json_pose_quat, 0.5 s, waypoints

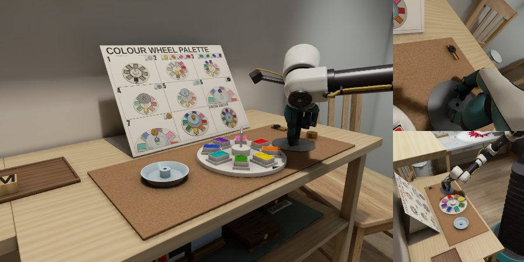R 319 -571 23, 0 0 -100, 0 -100 0, 20, tips 15 30 124, 24 63 125, 7 67 125, -10 40 61, -21 40 55. Base. Camera 236 162 256, 43 -86 -29, -89 -45 -1
{"arm": {"position": [0.319, -0.571, 0.023], "rotation": [0.001, -1.000, -0.002, -0.002], "gripper": 0.020, "thumb": [0.015, 0.030, 0.124], "index": [0.024, 0.063, 0.125], "middle": [0.007, 0.067, 0.125], "ring": [-0.010, 0.040, 0.061], "little": [-0.021, 0.040, 0.055]}, "base": [0.000, 0.000, 0.000]}

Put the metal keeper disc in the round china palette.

{"arm": {"position": [0.340, -0.536, 0.087], "rotation": [-0.001, -1.000, -0.002, -0.001], "gripper": 0.006, "thumb": [0.016, 0.043, 0.120], "index": [0.022, 0.055, 0.123], "middle": [0.006, 0.061, 0.123], "ring": [-0.010, 0.041, 0.057], "little": [-0.021, 0.041, 0.052]}}
